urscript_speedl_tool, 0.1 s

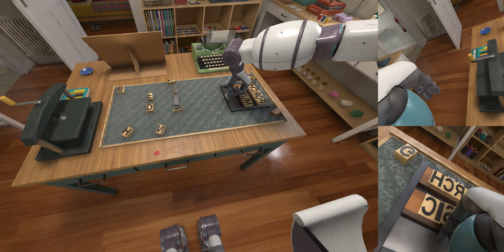R 261 522 568, -20 98 -4, 98 20 3, 5, tips 21 40 153, 24 76 154, 9 54 93. L -598 168 15, 0 100 0, 67 0 -75, 119, tips 22 14 152, 30 -130 154, 6 -130 154. Base. Camera 564, 0 84 54, 100 0 0

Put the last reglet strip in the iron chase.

speedl(in_tool([0.011, 0.062, -0.013, 0.00, 0.00, 0.00]), a=5) # right
rq_move(244) # right
set_thumb([0.000, 0.000, 0.000]) # right
set_index([0.000, 0.000, 0.000]) # right
set_middle([0.000, 0.000, 0.000]) # right
speedl(in_tool([0.000, 0.000, 0.000, 0.00, 0.00, 0.00]), a=5) # left
rq_move(0) # left
set_thumb([0.000, 0.000, 0.000]) # left
set_index([0.000, 0.000, 0.000]) # left
set_middle([0.000, 0.000, 0.000]) # left
set_base([0.000, 0.000, 0.00])
